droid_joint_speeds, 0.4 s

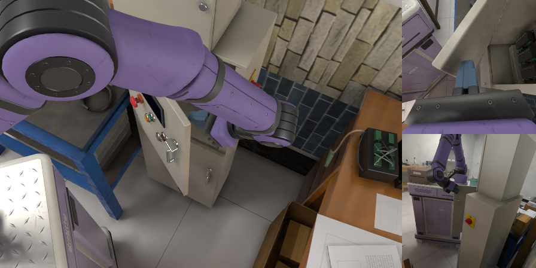R joints 96 46 1 93 -150 -88 17, 273 -627 1043, 57 58 -58, 76 -64 11, 0. Camera -93 -480 1726, 43 -18 -88, -31 -95 5

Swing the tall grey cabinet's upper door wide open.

[0.00, -0.02, -0.01, 0.05, 0.00, 0.02, -0.02, 1.00]
